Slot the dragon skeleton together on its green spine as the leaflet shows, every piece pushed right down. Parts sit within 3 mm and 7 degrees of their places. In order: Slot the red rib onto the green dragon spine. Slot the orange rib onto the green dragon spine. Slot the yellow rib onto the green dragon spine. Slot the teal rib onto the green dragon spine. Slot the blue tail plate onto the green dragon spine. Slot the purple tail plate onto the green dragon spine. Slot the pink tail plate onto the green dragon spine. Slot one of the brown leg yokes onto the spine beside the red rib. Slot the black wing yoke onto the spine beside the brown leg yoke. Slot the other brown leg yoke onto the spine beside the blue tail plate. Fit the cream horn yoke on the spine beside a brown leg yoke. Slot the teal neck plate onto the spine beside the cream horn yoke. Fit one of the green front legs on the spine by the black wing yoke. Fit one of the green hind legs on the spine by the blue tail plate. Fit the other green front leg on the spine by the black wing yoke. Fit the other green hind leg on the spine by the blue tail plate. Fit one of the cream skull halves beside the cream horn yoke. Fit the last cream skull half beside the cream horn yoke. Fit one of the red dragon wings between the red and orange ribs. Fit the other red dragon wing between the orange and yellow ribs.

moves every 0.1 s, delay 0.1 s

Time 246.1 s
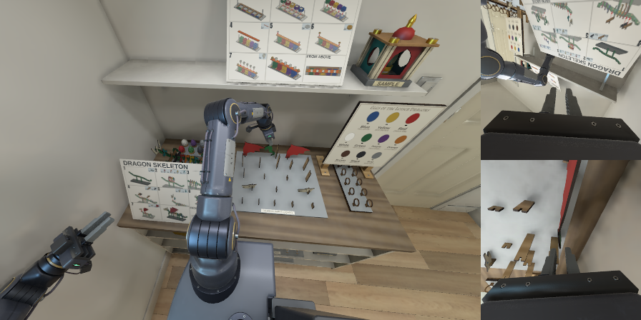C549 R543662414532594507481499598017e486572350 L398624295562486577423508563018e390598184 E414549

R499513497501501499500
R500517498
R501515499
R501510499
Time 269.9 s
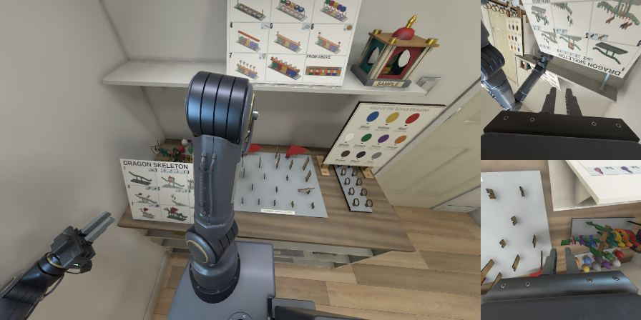C549 R486647369483597517402482507016e492536302 L398624295562486577423508563018e390598185 E414549

R518502496500493499500
R534505493500485497500
R535505493500484497500e493503511
R530504494500487497500e509503506
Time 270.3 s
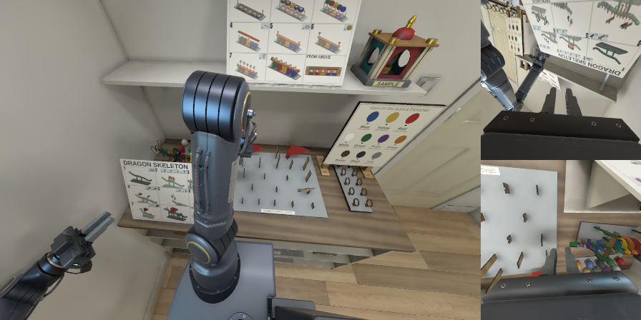C549 R495648367483597515401484493016e490536303 L398624295562486577423508563018e390598185 E414549

R529504494500488498500e525504500
R535506492500485497500
R539507491500483497500
R541508491500483497500
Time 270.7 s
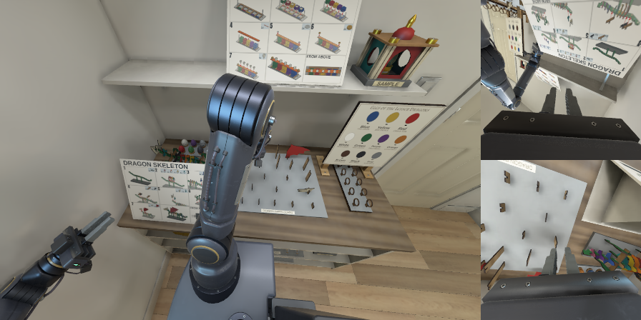C549 R508651365484598511405488472016e499538304 L398624295562486577423508563018e390598185 E414549

R542508491500482496500
R541507491500482496500
R541507491500482496500
R542508491500482496500e526513496
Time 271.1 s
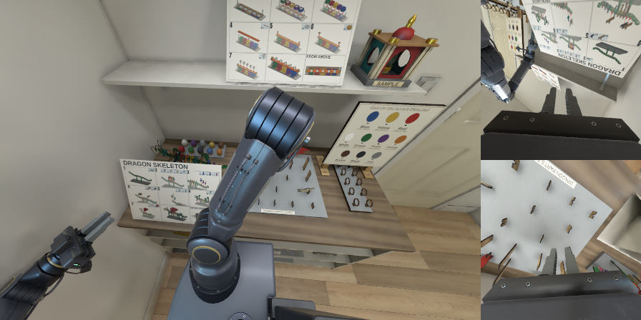C549 R523654361486599508413492451016e515543302 L398624295562486577423508563018e390598185 E414549

R541508492500482496500e524513497
R540508492500482496500e524514495
R541508491500482496500e524515494
R540509491500483496500e523515494
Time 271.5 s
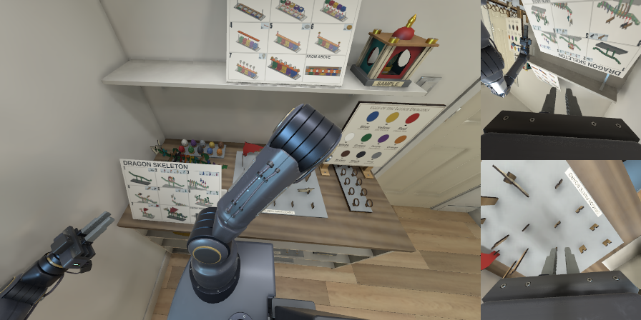C549 R543658358490599504433496426016e527549299 L398624295562486577423508563018e390598185 E414549

R539509492501483496500e521515494
R540510492501482496500
R538511492500483496500
R537512492500483495500
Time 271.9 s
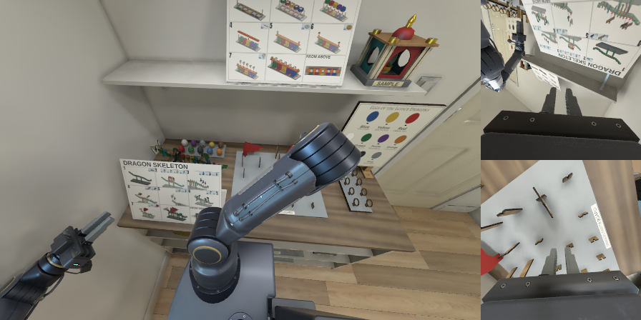C549 R561663354495600502454500411016e537556296 L398624295562486577423508563018e390598185 E414549

R536513493500482495500
R533514493499483496500
R527516494499485497500
R520517495500487498500
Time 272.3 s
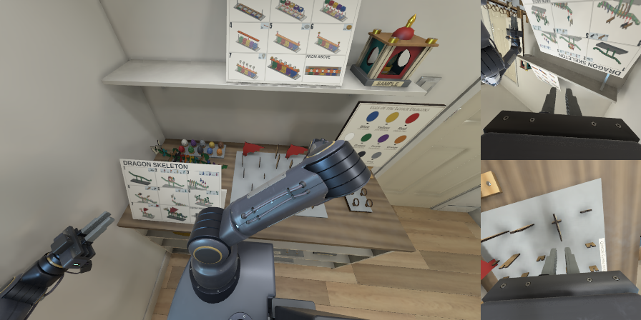C549 R574668352500600501476501403016e545564294 L398624295562486577423508563018e389598185 E414549

R512515497500490498500
R506512499
R501510499500498499500
hold
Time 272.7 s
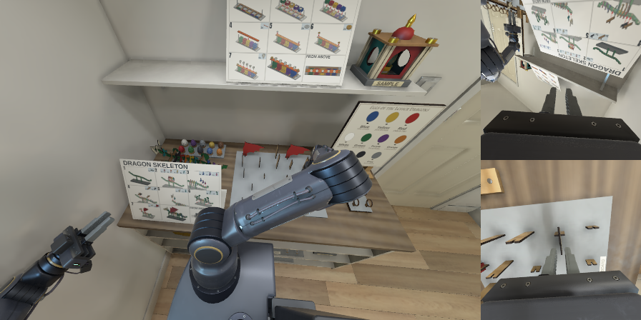C549 R580676351503600500491501400016e549571294 L398624295562486577423508563018e389598185 E414549

R500501499500500500500
hold
hold
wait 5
R500509499
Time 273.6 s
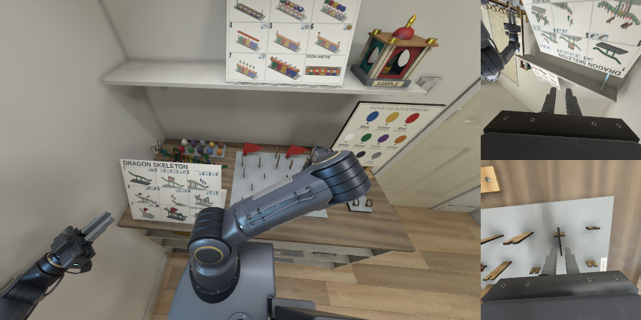C549 R580677351503600500491500400016e550571294 L398624295562486577423508563018e389598185 E414549

R501518500
R501521500e505512509
R500520499
R500514499500500500500
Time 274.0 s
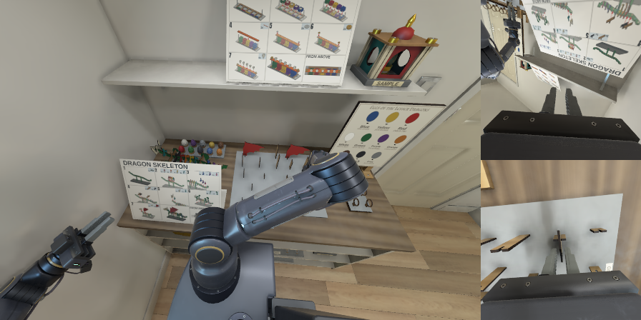C549 R580684351503600500491500400016e551575296 L398624295562486577423508563018e389598185 E414549

R501506499
R500502499
R500500499
hold
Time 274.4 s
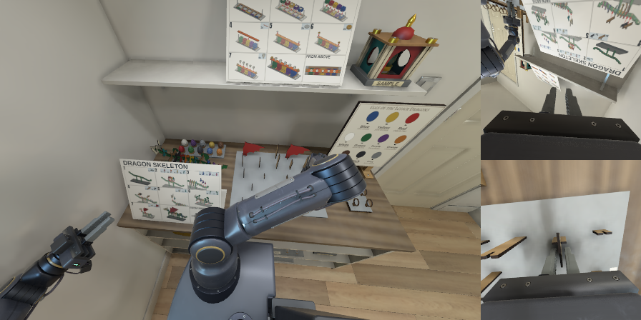C549 R580687351503600500491500400016e552577297 L398624295562486577423508563018e389598185 E414549

R500499499500500500484
hold
hold
hold
hold
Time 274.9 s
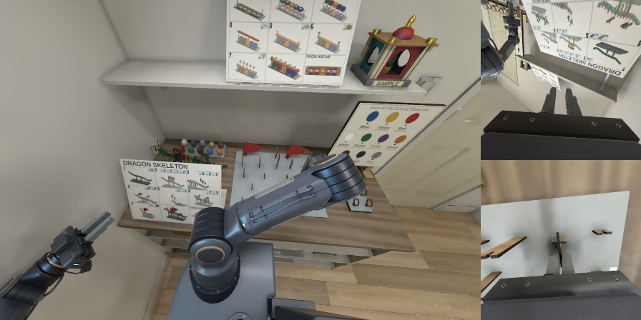C549 R580687351503600500491500400004e552577297 L398624295562486577423508563018e389598185 E414549

hold
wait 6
R500497499500500502500
R499494499500500503500
R500491499
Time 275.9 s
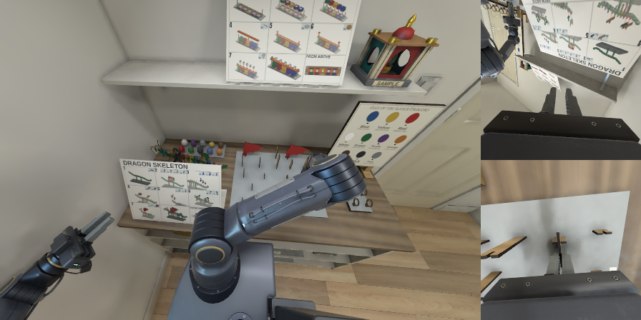C549 R580687351501600500491500400004e553578297 L398624295562486577423508563018e389598185 E414549

R500490499
R500492499
R500495499
hold
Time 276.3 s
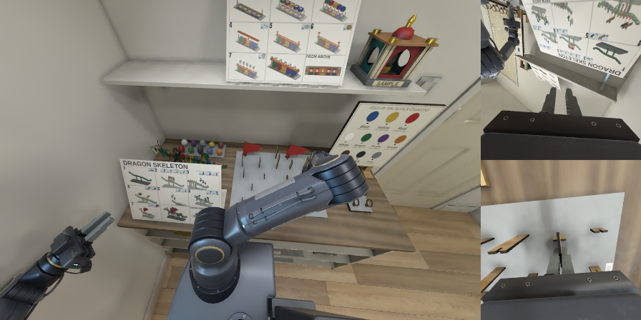C549 R580683351500600500491500400004e552576296 L398624295562486577423508563018e390598185 E414549

hold
R500499499
hold
R500498499
R498490499
R495480500500499500500
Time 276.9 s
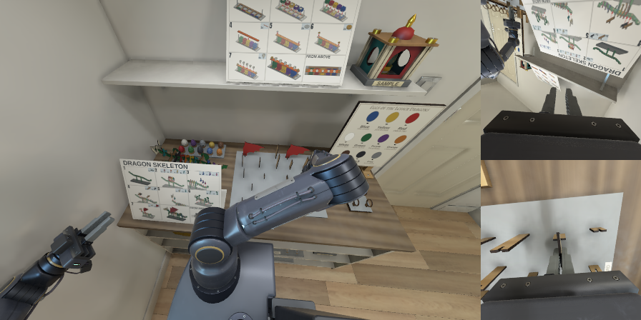C549 R580682351500600500491500400004e552576296 L398624295562486577423508563018e389598185 E414549

R484471503500498500500
R472467506499497500500
R462466507499497500500
R458469508500497500500
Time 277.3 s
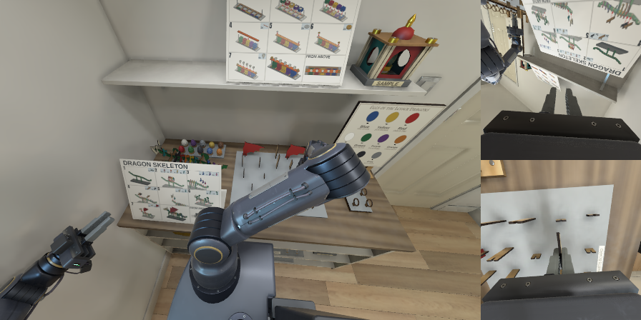C549 R571670353501600499495499400004e546567295 L398624295562486577423508563018e389598185 E414549

R455472508
R454475509500499500500e471474507
R452478509500499501500e470476508
R450480510
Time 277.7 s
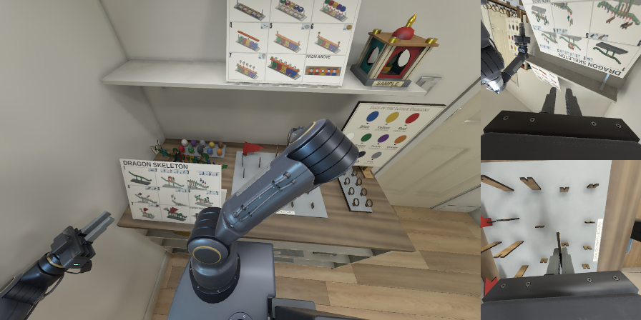C549 R554659356501600499497499400004e535554296 L398624295562486577423508563018e390598185 E414549

R451482509
R451483509
R450484510
R448485510501500502500
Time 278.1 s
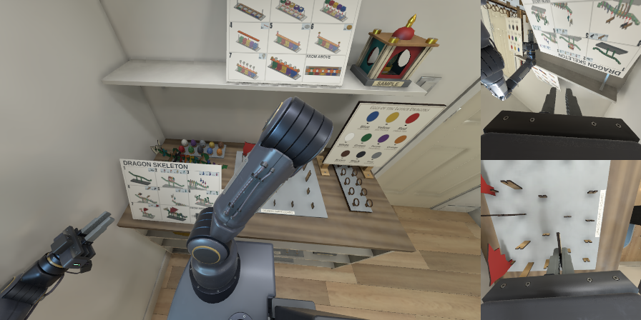C549 R529650362501600499498499400004e522546299 L398624295562486577423508563018e390598185 E414549

R450487510
R450487510e471490508
R448488510e470491509
R448489510501501501500e473493509
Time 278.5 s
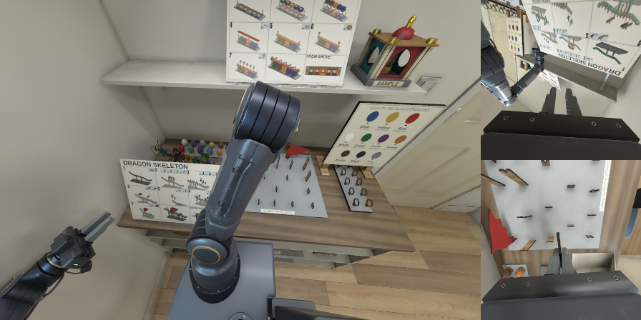C549 R506645367500600500498500400004e509541303 L398624295562486577423508563018e390598185 E414549

R449490510501501502500e475495508
R450490510501501502500
R452491510
R452492510501501501500e478500510
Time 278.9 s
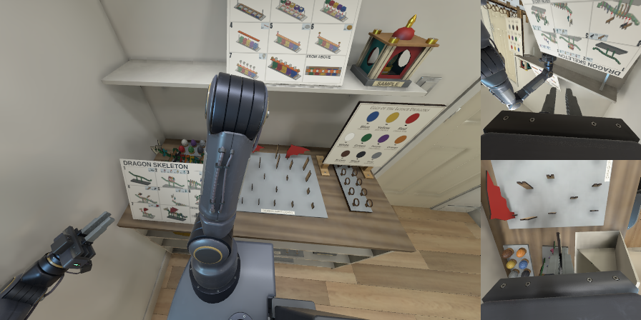C549 R484641372498600501496501400004e497538306 L398624295562486577423508563018e390598185 E414549

R454492509501501502500e496504512
R457493508501501502500e514510518
R456494509e521516526
R452494510501501501500e513519531
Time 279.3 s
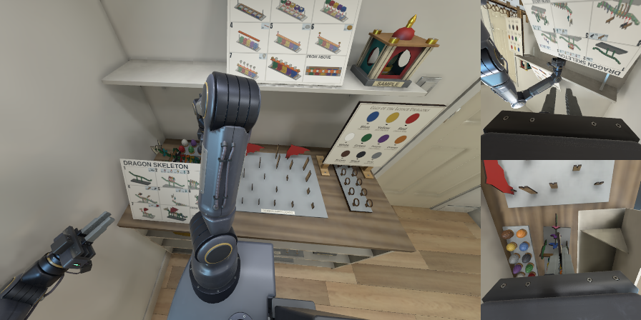C549 R464638376496600502494502400004e495540312 L398624295562486577423508563018e390598185 E414549

R447493510501502501500
R446493509501502501500
R446494509
R447495510501501501500
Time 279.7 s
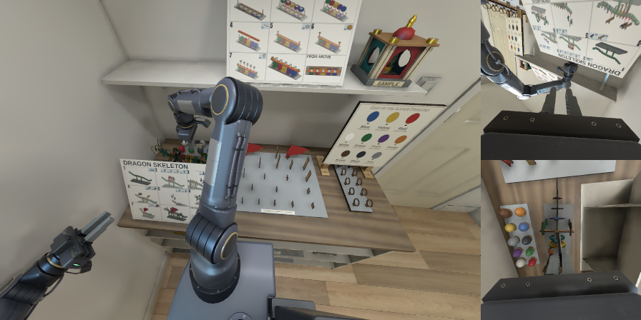C549 R444636381496600503492502400004e497549326 L398624295562486577423508563018e390598185 E414549

R447497510501502501500
R448498509
R447499509500502501500e464526527
R448500509500502501500
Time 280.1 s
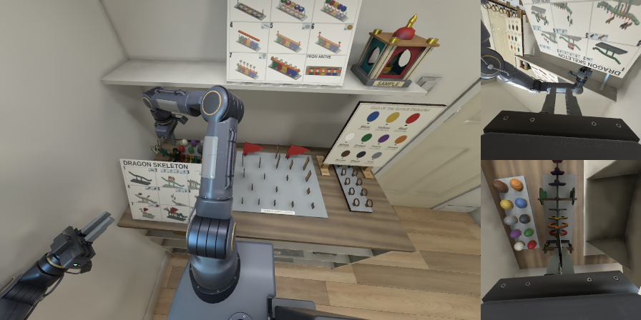C549 R421635386496600503490503401004e488560341 L398624295562486577423508563018e390598184 E414549

R448502509500502500500
R449506508500503500500
R452510508500503500500e452538514
R459515507500503499500e456540510
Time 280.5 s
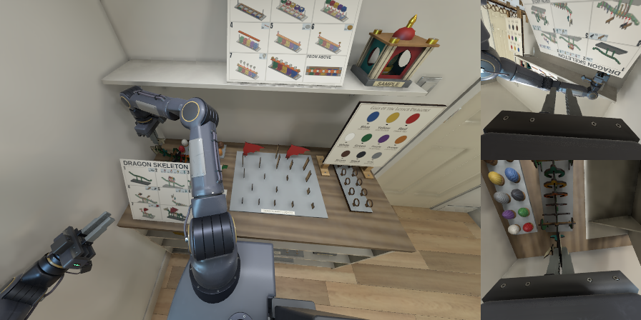C549 R395637391496600502485502401004e469573350 L399624295562486577423508563018e390598184 E414549

R470519504499503498500e462537506
R482521501499503498500
R491520500499502499500
R497515500
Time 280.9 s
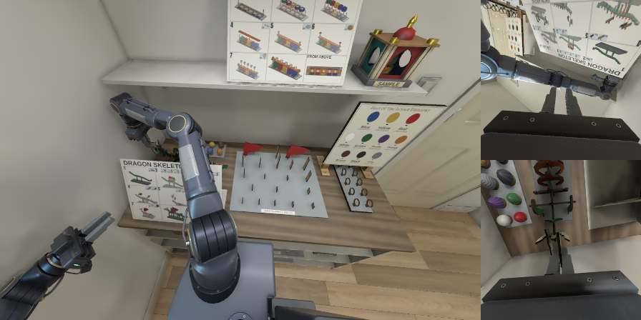C549 R384646393499600501481500402004e453588353 L399624295562486577423508563018e390598184 E414549

R500508499
hold
hold
hold
hold
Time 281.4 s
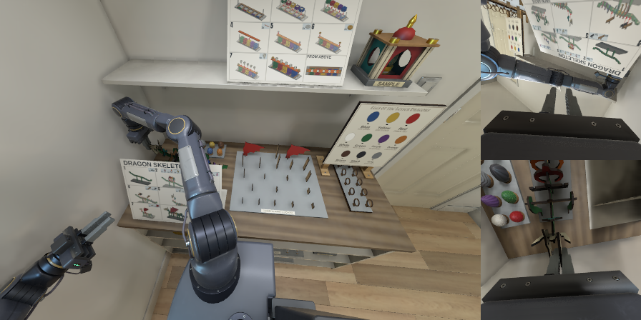C549 R383650393499600500480500402004e452591354 L399624295562486577423508563018e390598184 E414549

hold
R502498499
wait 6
R501501498501500498500
R501504497501499497500
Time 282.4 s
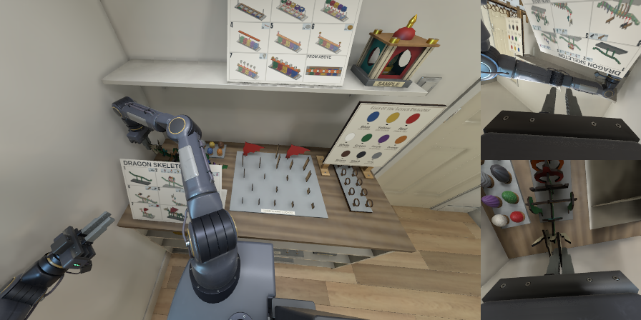C549 R383650393499600500480500402004e452590354 L399624295562486577423508563018e390598184 E414549

R501507497501499497500e496510501
R502508498
R502508499
R501506499
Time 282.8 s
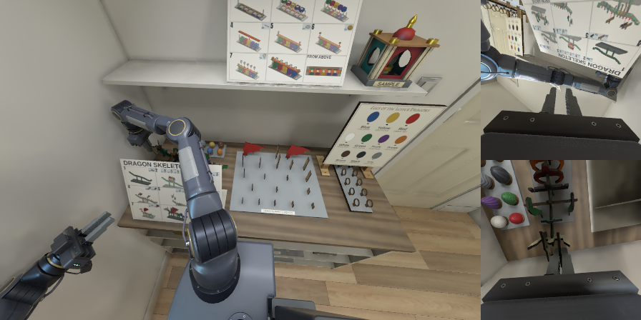C549 R383653392503600501481502402004e451593354 L399624295562486577423508563018e390598184 E414549

R501504499501500501500
R501503499502500501500
R501502499502500501500
R501503499
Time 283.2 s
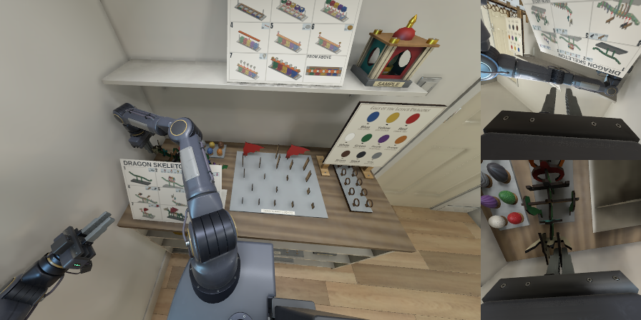C549 R383656392502600503481503402004e452594355 L399624295562486577423508563018e390598184 E414549

R501503499500500501500
R501503499
R501501498499500501500
R501500498499500501500
